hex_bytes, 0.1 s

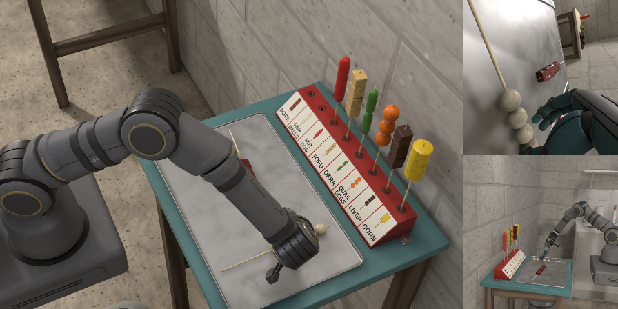R 134 1064 689, 45 86 21, -42 0 91, 31, tips 12 17 105, 20 61 106, 6 61 105. Base. Camera 1099, 0 77 64, 100 0 0

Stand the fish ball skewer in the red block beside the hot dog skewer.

8057F980B8008008009B1800800800800800800800800800800800800
